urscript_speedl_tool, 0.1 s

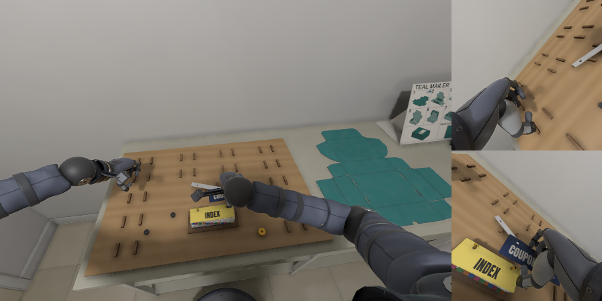R 2 580 324, 0 100 0, -14 0 99, 27, tips 16 18 107, 16 76 108, 6 43 70, -10 41 62, -22 40 56. L -333 564 371, 0 100 0, -19 0 -98, 17, tips 17 -24 106, 17 -70 107, 6 -43 74, -10 -40 66, -22 -39 59. Base. Camera 1550, 0 73 68, 100 0 0

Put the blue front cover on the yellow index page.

speedl(in_tool([0.074, -0.045, 0.017, -0.05, 0.08, 0.00]), a=5) # right
rq_move(193) # right
set_thumb([0.000, 0.000, 0.000]) # right
set_index([0.000, 0.000, 0.000]) # right
set_middle([0.000, 0.000, 0.000]) # right
set_ring([0.000, 0.000, 0.000]) # right
set_little([0.000, 0.000, 0.000]) # right
speedl(in_tool([0.000, 0.000, 0.000, 0.00, 0.00, 0.00]), a=5) # left
rq_move(208) # left
set_thumb([0.000, 0.000, 0.000]) # left
set_index([0.000, 0.000, 0.000]) # left
set_middle([0.000, 0.000, 0.000]) # left
set_ring([0.000, 0.000, 0.000]) # left
set_little([0.000, 0.000, 0.000]) # left
set_base([0.000, 0.000, 0.00])
